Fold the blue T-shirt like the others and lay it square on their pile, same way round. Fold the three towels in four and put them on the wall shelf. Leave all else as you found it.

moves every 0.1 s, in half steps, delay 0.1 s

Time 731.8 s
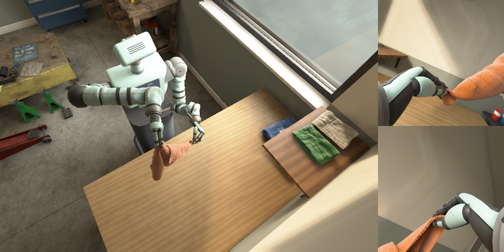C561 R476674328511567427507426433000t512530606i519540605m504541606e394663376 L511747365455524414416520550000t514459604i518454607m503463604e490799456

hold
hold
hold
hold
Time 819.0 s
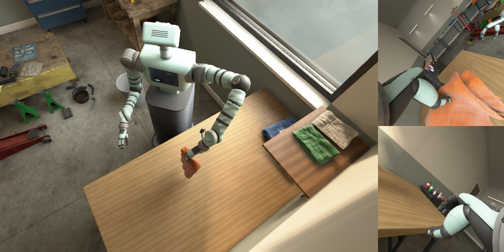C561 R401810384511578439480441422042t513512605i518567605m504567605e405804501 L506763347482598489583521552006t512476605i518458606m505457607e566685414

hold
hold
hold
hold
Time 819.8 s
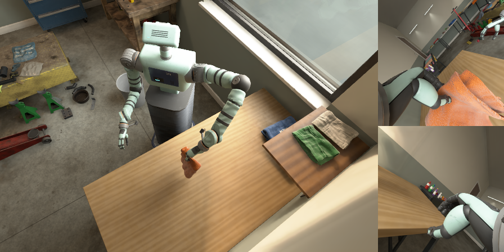C561 R401810384511578439480441422042t513512605i518567605m504567605e405804501 L506763347482598489583521552006t512476605i518458606m505457607e566685414

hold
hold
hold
R498494502 L498494502
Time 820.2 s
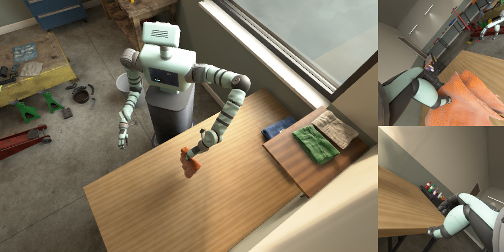C561 R401810384511578439480441422042t513512605i518567605m504567605e405804501 L506763347482598489583521552006t512476605i518458606m505457607e566685414

R498482502e496486499 L499482504e502492502
R498466502e494468499 L499464504498500500500e503474504
R500452502e494456499 L499448504e497458505
R501446504e496454499 L499444504e493452504
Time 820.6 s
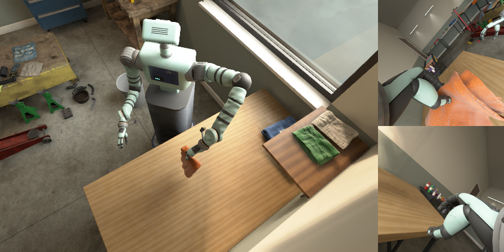C561 R401805384511578439480441422042t513512605i518567605m504567605e404801501 L506757347482598488583521552006t512476605i518458606m505457607e566682415

R499450504e496456499 L499450504e494456501
R498458500e496456499 L498458502e496462499
R498462500e496456501 L500460500e498464498
R500466502e496456503 L500466500e497466496
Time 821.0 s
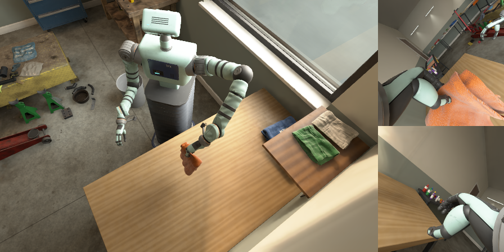C561 R401794384511578439480441422042t513512605i518567605m504567605e403791501 L506747347482598488583521552006t512476605i518458606m505457607e565671416

R500480502e498464502 L498480502e498478492
Le501496494
hold
hold
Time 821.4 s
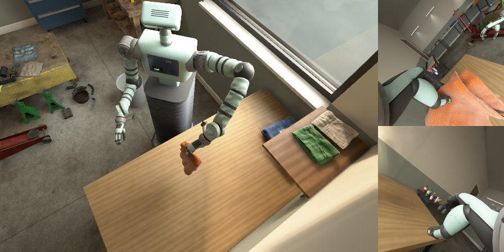C561 R401791384511578439480441422042t513512605i518567605m504567605e403784501 L506744347482598489583521552006t512476605i518458606m505457607e565666415

L498494502
R498496502
hold
B498502494
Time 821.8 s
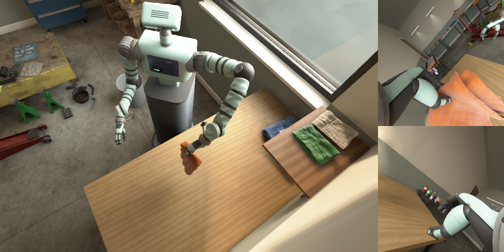C561 R401791384511578439480441422042t513512605i518567605m504567605e403785501 L505744347482598488583521552006t512476605i518458606m505457607e565667415

B493508481
B488515465
B483521452
Lt503470488 B479525441
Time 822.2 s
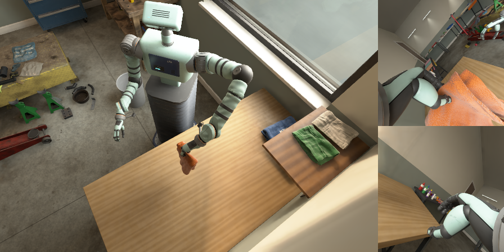C561 R397792392506578438473442423042t513512605i518567605m504567605e407785507 L498744347482598490587521545006t513476605i518458606m505457607e564666412

B477528434
B477529432
B478528436
B480524443
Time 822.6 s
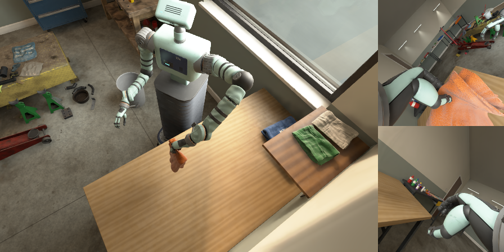C561 R395791415494578438459441430042t513512605i518567605m504567605e426785525 L486743351479598493594522527006t514476605i518457606m505457607e561667401

B484519453
B489513468
B495507485
hold
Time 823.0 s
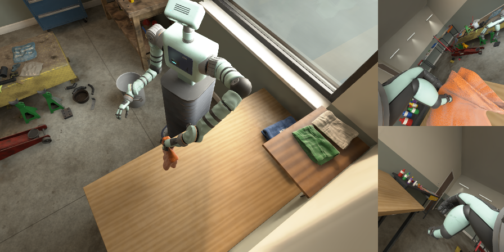C561 R395791429486578439451441436042t513512605i518567605m504567605e441784536 L477744354479598496596522515006t515476605i518457606m505458606e557667394

hold
hold
hold
hold
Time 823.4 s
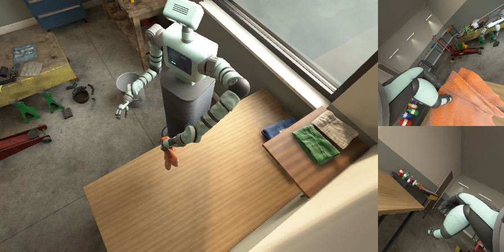C561 R394791429486578440450442436042t513512605i518567605m504567605e442784536 L476744354479598496597521515006t515476605i518458606m505458606e557667393

hold
hold
hold
hold
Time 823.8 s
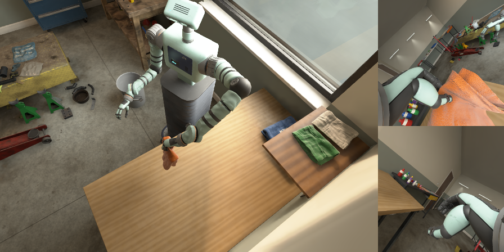C561 R395791429486578439451441436042t513512605i518567605m504567605e442785536 L477744354479598496596521515006t515476605i518457606m505458606e558667393

hold
hold
hold
hold
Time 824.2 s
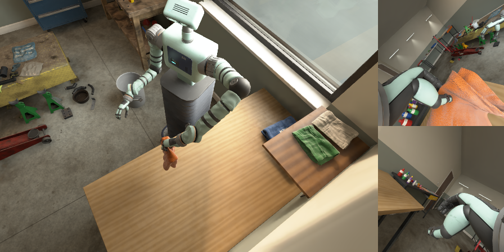C561 R395791429486578439450441436042t513512605i518567605m504567605e442785536 L476744354479598496596521515006t515476605i518458606m505458606e558667393

hold
hold
Lm500512493
hold
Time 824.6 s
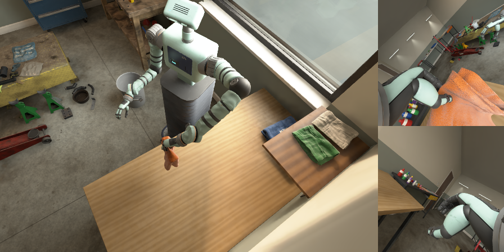C561 R395791429486578439450441436042t513512605i518567605m504567605e442785536 L477744354479598496596521515006t515476605i518458606m505458606e558667393

hold
Lm502511494
Lt501469487
hold
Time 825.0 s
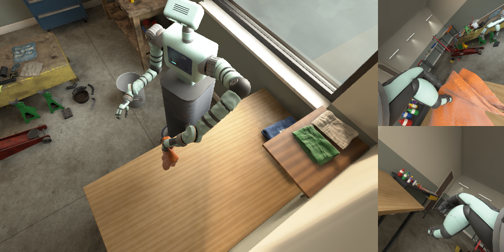C561 R395791429486578439450441436042t513512605i518567605m504567605e442785536 L477744354479598496596521515005t515476605i518458606m503459606e558667393

hold
hold
hold
hold
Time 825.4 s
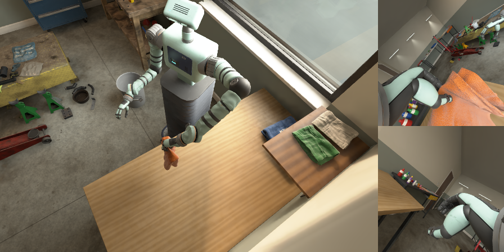C561 R395791429486578439450441436042t513512605i518567605m504567605e442785536 L476744354479598496596521515005t515476605i518458606m504459606e558667393

hold
hold
hold
hold
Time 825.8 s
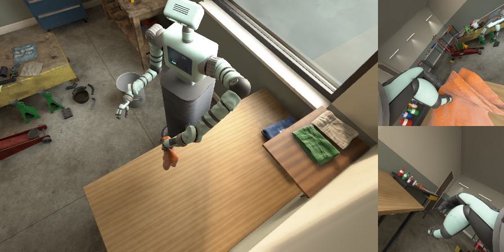C561 R395791429486578439450441436042t513512605i518567605m504567605e442785536 L477744354479598496596521515005t515476605i518458606m504459606e558667393

hold
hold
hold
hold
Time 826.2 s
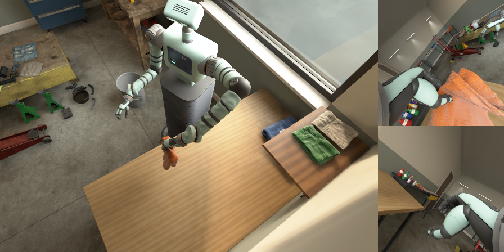C561 R395791429486578439450441436042t513512605i518567605m504567605e442785536 L477744354479598496596521515005t515476605i518458606m504459606e558667393

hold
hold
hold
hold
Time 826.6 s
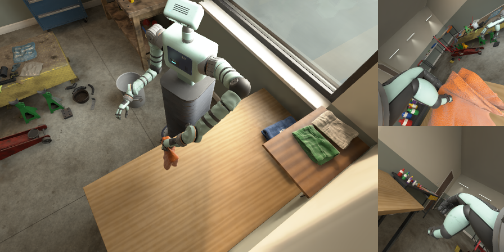C561 R395791429486578439450441436042t513512605i518567605m504567605e442785536 L477744354479598496596521515005t515476605i518458606m504459606e558667393

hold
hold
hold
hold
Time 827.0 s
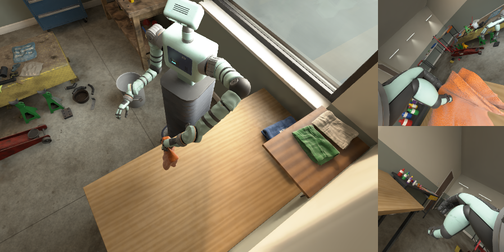C561 R395791429486578439450441436042t513512605i518567605m504567605e442785536 L476744354479598496596521515005t515476605i518458606m504459606e558667393

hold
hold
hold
L515494505496494509500
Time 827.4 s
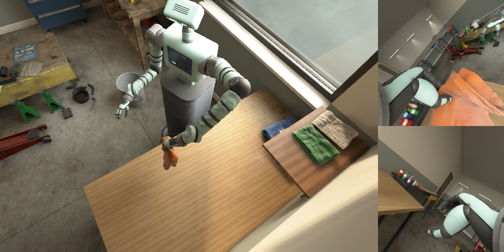C561 R395791429486578439450441436042t513512605i518567605m504567605e442785536 L476744354479598496596521515005t515476605i518458606m504459606e558667393

L528490506492488520500
L534488507491488524500
L536488507491488524500
L534488507493486524500
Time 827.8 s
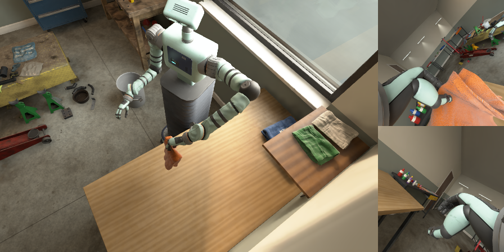C561 R395791429486578439451441436042t513512605i518567605m504567605e442785536 L482742354466593489591536521005t515476605i518457606m504458607e570673394

L530488506493486524500
L524490505492490520500
L521490504493492514500
L515490505494494511500
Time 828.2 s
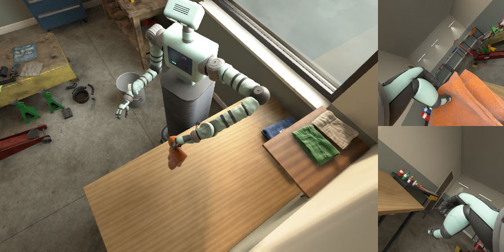C561 R395791429486578439450441436042t513512605i518567605m504567605e442785536 L488741355454586480582550527005t514475605i518457606m504458607e586686398

L513488505495494513500
L513488505495494513500
L517490505495494513500
L517490505495492515500
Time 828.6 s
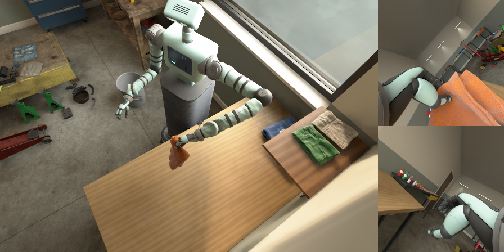C561 R395791429486578439451441436042t513512605i518567605m504567605e442784536 L491740355448581475576558529005t514475605i518457606m504458607e594695402

L521490504494490520500
L527490505490488522500
L532488506491486524500
L534488505491486524500
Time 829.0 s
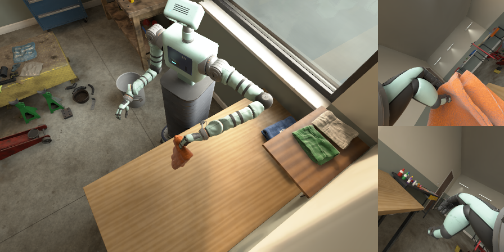C561 R395791429486578439451441436042t513512605i518567605m504567605e442784536 L496738355439572467565569532005t513475604i518457606m504458607e601710408

L540484506492486520500
L546478507495484513500t503471488m501513492
L553472507495484507500
L557466507498484502500
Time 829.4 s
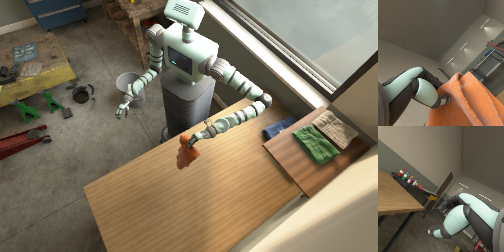C561 R395791429486578439451441436042t513512605i518567605m504567605e442784536 L506734355435563456552578535005t512475604i518457606m503457607e608724419

L558464506500484500500
L558466506500484500500
L560466506500484500500
L560466506502484500500
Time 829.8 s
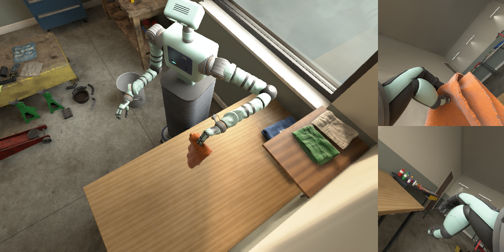C561 R395791429486578439451441436042t513512605i518567605m504567605e442784536 L520727356441563449547578541005t511475604i518457606m502458607e615720429

L560464506502482500500
L558464506500482500500
L560466504500484500500
L560466504500484500500
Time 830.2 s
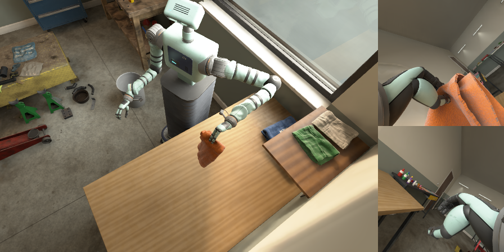C561 R395791429486578439451441436042t513512605i518567605m504567605e442784536 L534720356449564443542577548005t511475604i518457606m502458607e620712440

L560466504500484498500
L560466504500484498500
L560464504500482500500e507496543
L560466506502482500500e504520538
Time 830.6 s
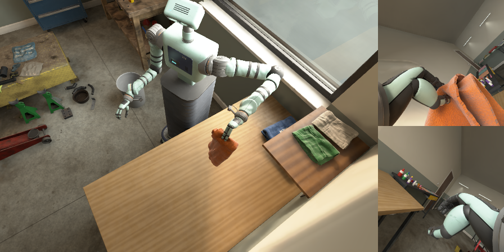C561 R395791429486578439451441436042t513512605i518567605m504567605e442784536 L548713356457565437537576554005t510475604i518457606m502458607e623704450

L558466506502484500500e503520536
L558466504500484500500t506470488e503518532
L544474503500488500500e500514520
L517486503e499510506
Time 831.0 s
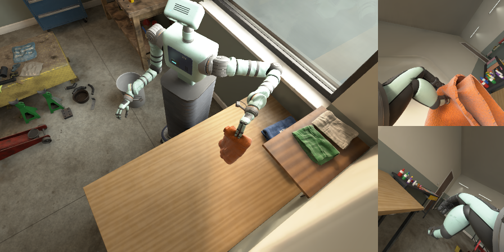C561 R395791429486578439451441436042t513512605i518567605m504567605e442784536 L562707357465566433530575559005t509475604i518458606m502457607e624707459

Le500506502
hold
hold
L525484503500492500500e500508512
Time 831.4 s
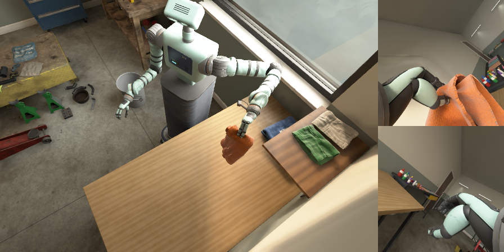C561 R395791429486578439451441436042t513512605i518567605m504567605e442784536 L563706357466566433529575559005t509475604i518458606m502457607e624708460

L552470504500486498500e501508522
L560464506500484498500e501512522
Re500498500 L562466503500482500500e499524513
L559474500500482500500e498536502
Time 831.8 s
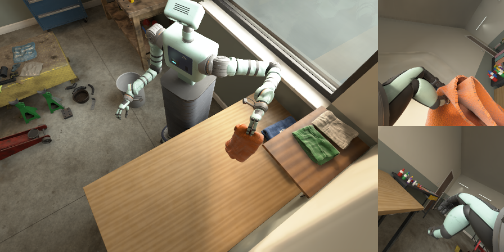C561 R395791429486578439451441436042t513512605i518567605m504567605e442784536 L574700357473566430524575562005t509475604i518458605m502457607e624710463

L558488496500482500500e495554497
L556490495500480500500e494558491
L558492492500478498500e490556482
L556496495498478498500e488556480
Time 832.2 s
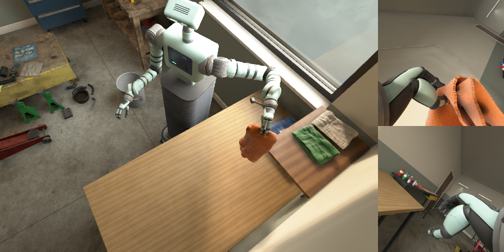C561 R395791429486578439451441436042t513512605i518567605m504567605e442785536 L588698356483567427515575565005t508476604i518459605m502457607e623719463

L556494495498480500500e491536488
L556496495500480500500e494520491
L558494494500478498500e497510496
L558492494498478498500e500502498
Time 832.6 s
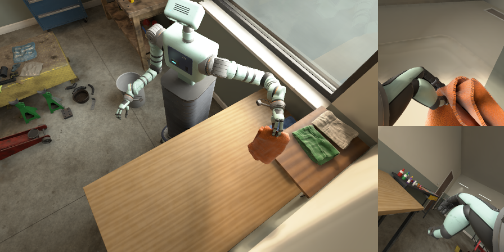C561 R395791429486578439451441436042t513512605i518567605m504567605e442784536 L602698354495566425505575566005t507476604i518459605m502457607e621728460

L556494495498480500500e500504498
L556494493498480500500
L556494493498480498500
L556496493500480498500
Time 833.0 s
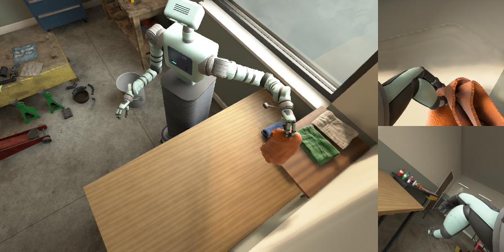C561 R395791429486578439451441436042t513512605i518567605m504567605e442785536 L615697352506565425495576565005t507476604i518460605m502457607e621728459

L558494494500478500500
L558494494498478500500
L556494493498480498500
L556494493498480498500
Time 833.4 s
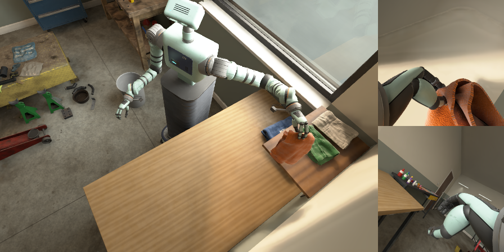C561 R395791429486578439451441436042t513512605i518567605m504567605e442785536 L629697350518565426485576563004t506476604i518460605m502457607e621729457

L556494493498478500500
L556494493500478500500
L556494493500480498500t510469488
L556494495498480498500i497518490
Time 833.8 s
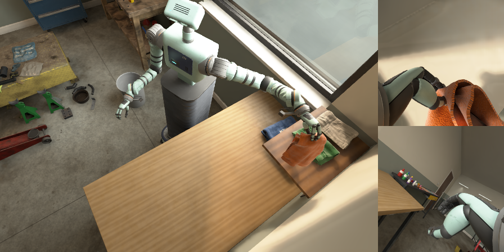C561 R395791429486578439451441436042t513512605i518567605m504567605e442785536 L643697348529565430475576560004t505476604i518461604m502457607e620728453

L552494495498480500500
L532494495
L508494498500494498500m503514492
hold
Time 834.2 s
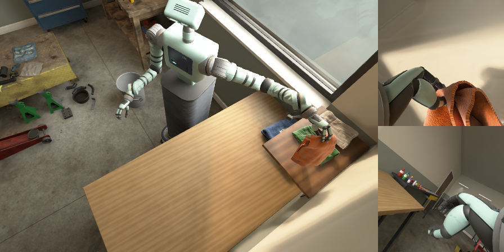C561 R395791429486578439451441436042t513512605i518567605m504567605e442785536 L653696346536565433469576556004t505476604i518462604m502457607e620728449

hold
L496496503
hold
hold
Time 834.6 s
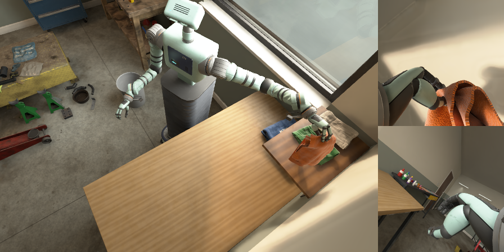C561 R395791429486578439451441436042t513512605i518567605m504567605e442785536 L652696346537564433469577556004t505476604i518462604m502457607e620728448

hold
hold
L496496501
hold
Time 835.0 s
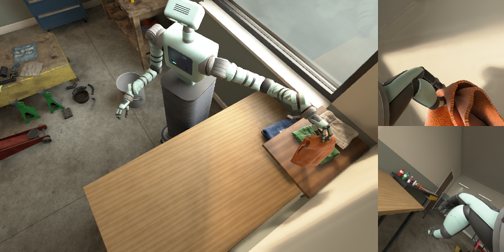C561 R395791429486578439451441436042t513512605i518567605m504567605e442785536 L652696346537564433469577556004t505476604i518462604m502457607e620728448

L496496501
hold
hold
hold
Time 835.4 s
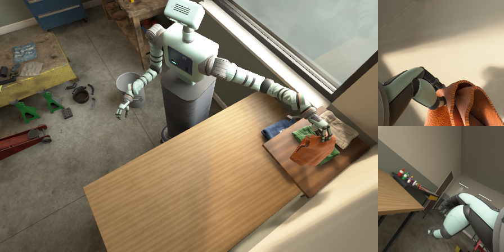C561 R395791429486578439451441436042t513512605i518567605m504567605e442785536 L652696346538564433469577556004t505476604i518462604m502457607e620728448

hold
hold
hold
hold
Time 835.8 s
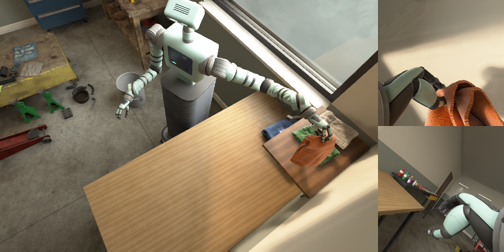C561 R395791429486578439451441436042t513512605i518567605m504567605e442785536 L652696346537564433469577556004t505476604i518462604m502457607e620728448

hold
hold
hold
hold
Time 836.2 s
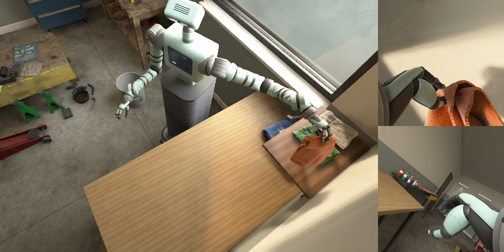C561 R395791429486578439451441436042t513512605i518567605m504567605e442785536 L652696346537564433469577556004t505476604i518462604m502457607e620728448

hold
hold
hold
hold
